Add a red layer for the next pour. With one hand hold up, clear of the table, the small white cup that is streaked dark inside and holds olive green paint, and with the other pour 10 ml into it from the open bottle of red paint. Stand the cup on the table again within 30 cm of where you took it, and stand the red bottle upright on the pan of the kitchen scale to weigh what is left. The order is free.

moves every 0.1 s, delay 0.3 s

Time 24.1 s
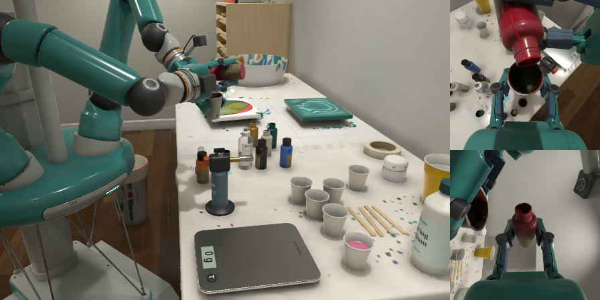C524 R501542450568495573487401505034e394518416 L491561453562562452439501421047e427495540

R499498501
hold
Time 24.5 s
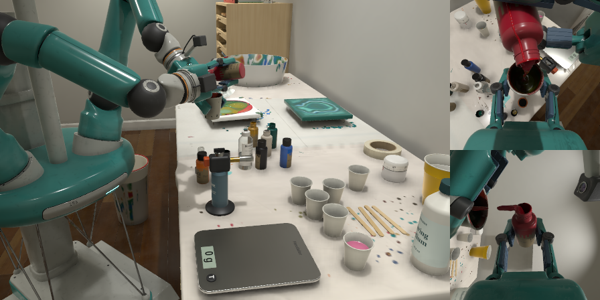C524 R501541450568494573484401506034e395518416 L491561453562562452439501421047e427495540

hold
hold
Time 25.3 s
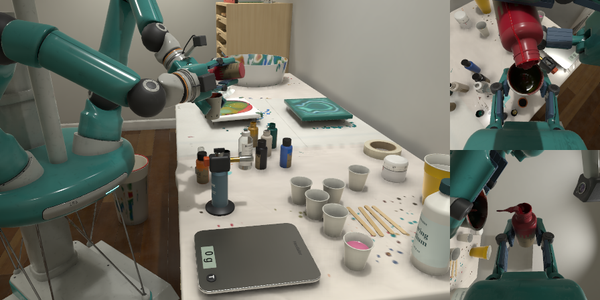C524 R500541450568494573484401506034e394518416 L491561453562562452439501421047e427495540

hold
hold
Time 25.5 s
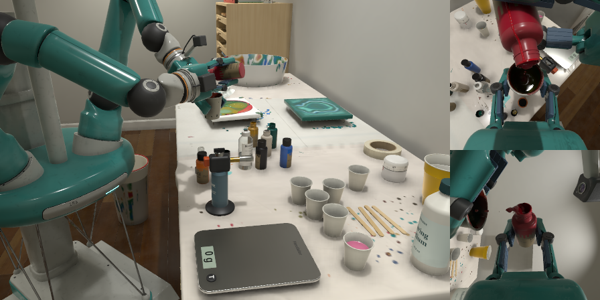C524 R500541450568494573484401506034e394518416 L491561453562562452439501421047e427495540

hold
hold
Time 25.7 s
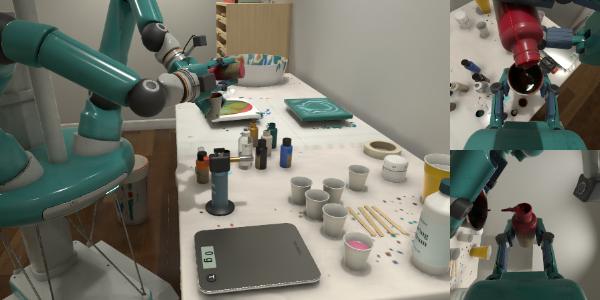C524 R500541450568494573484401506034e394518416 L491561453562562452439501421047e427495540

hold
hold
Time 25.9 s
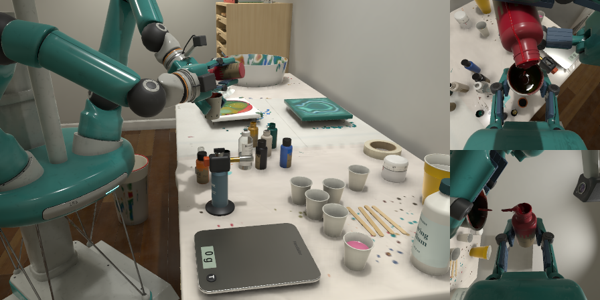C524 R500541450568494573484401506034e394518416 L491561453562562452439501421047e427495540

hold
hold
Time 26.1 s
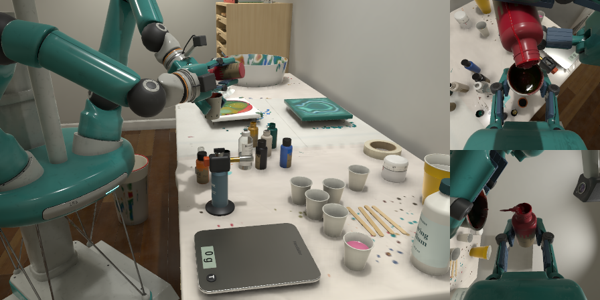C524 R500541450568494573484401506034e394518416 L491561453562562452439501421047e427495540

hold
R500500500501500504500
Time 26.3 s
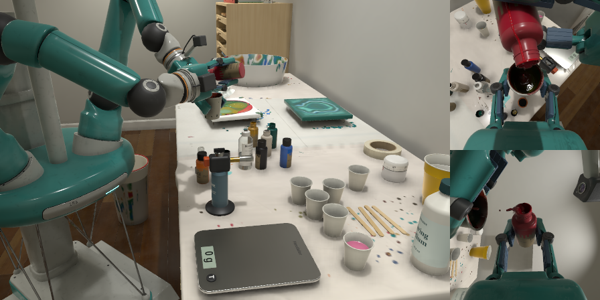C524 R500541450568494573484401506034e394518416 L491561453562562452439501421047e427495540

R501501500503500508500
R501502500505500512500
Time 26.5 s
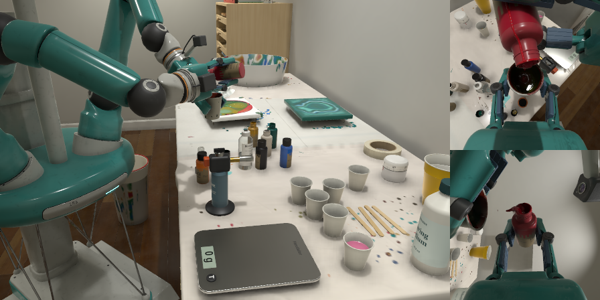C524 R500541450568494573484401506034e394518416 L491561453562562452439501421047e427495540

R501503500506500515500
R501503499507500517500
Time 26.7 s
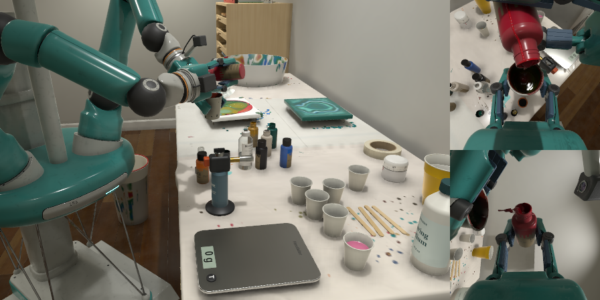C524 R501542450568496573488401505034e394518416 L491561453562562452439501421047e427495540

R502503499507500517500
R502503499506500517500
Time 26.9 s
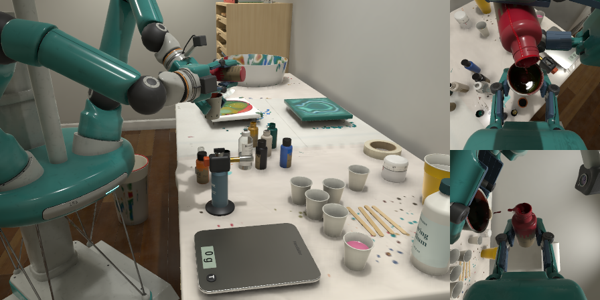C524 R501543450568499573498400501034e394518417 L491561453562562452439501421047e427495540

R501503500506500517500
R501503500507500517500
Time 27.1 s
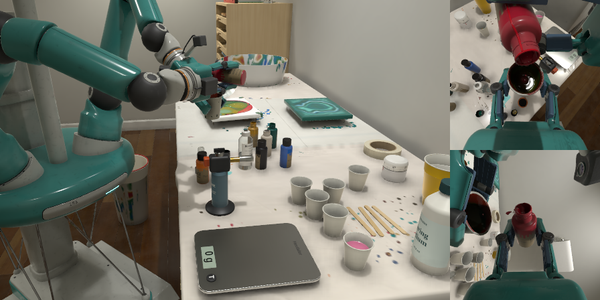C524 R501544449568504573511401495034e394518417 L491561453562562452439501421047e427495540

R501503500507500516500
R500503500506500514500
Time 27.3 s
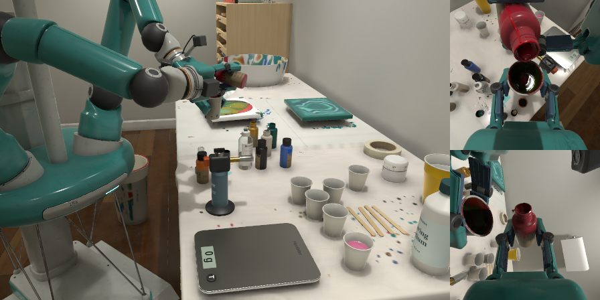C524 R502544449567509574523403490034e395518417 L491561453562562452439501421047e427495540

R500501500504500510500
R499499500502500505500
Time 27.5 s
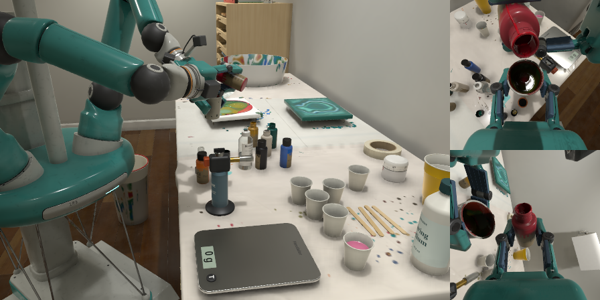C524 R502545449566513574535408485034e395518417 L491561453562562452439501421047e427495540

R499499500
hold
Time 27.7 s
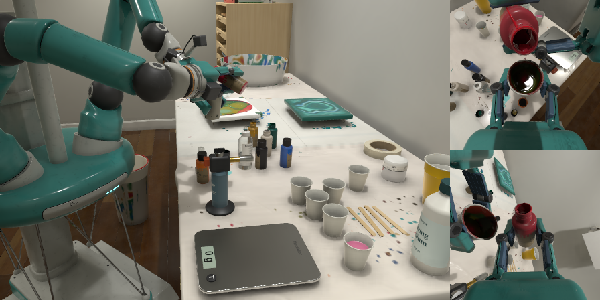C524 R502546449564516575544412481034e396519417 L491561453562562452439501421047e427495540

hold
hold
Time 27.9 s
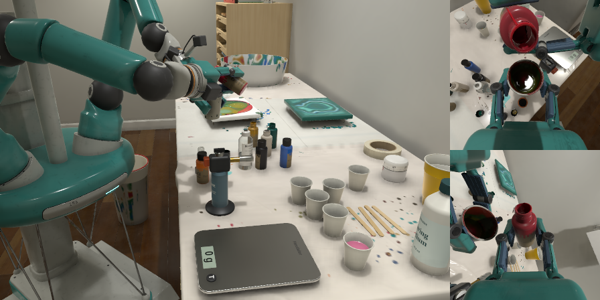C524 R502546449564517575546414480034e396519417 L491561453562562452439501421047e427495540

hold
hold
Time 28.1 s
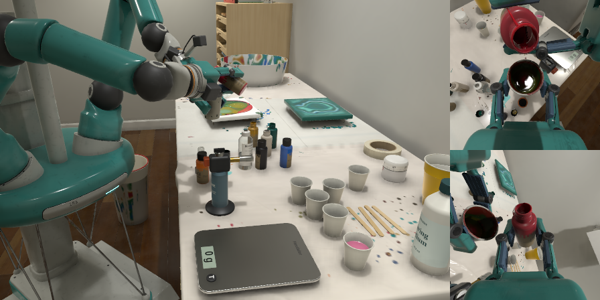C524 R502547449564517575546413480034e396519417 L491561453562562452439501421047e427495540

hold
hold
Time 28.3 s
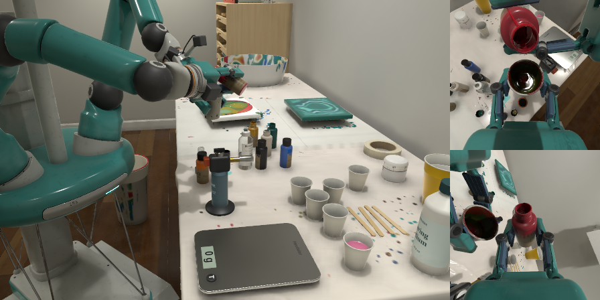C524 R502547449564517575546413480034e396519417 L491561453562562452439501421047e427495540

hold
hold
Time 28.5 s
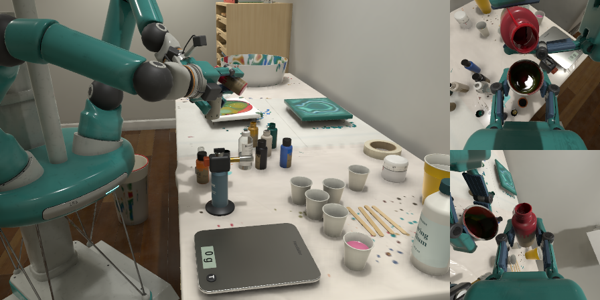C524 R502547449564517575546413480034e396519417 L491561453562562452439501421047e427495540

hold
R500499500501500502500
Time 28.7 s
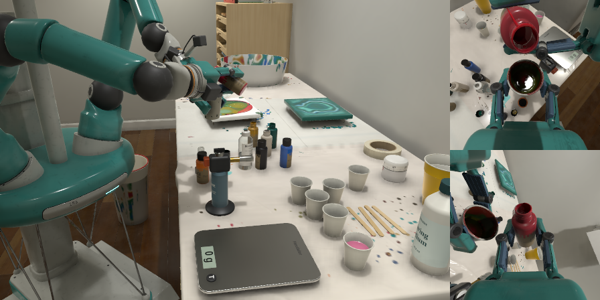C524 R502547449564517575546413480034e396519417 L491561453562562452439501421047e427495540

R501499500502500504500
R503500500503500508500
